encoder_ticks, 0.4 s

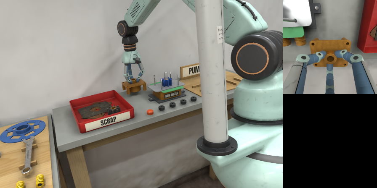R joints -16 37 82 -2 54 -40, 544 159 70, -1 0 -100, 54 84 0, 24, tips 0 -19 146, 18 11 146, -17 10 146. Torso joints 280. Base. Camera -411 515 408, 86 -35 -38, -41 -91 -9
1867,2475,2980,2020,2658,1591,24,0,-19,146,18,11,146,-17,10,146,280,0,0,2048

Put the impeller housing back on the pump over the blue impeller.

1872,2375,2967,2024,2771,1581,8,0,11,128,-18,-11,117,17,-10,119,280,0,0,2048
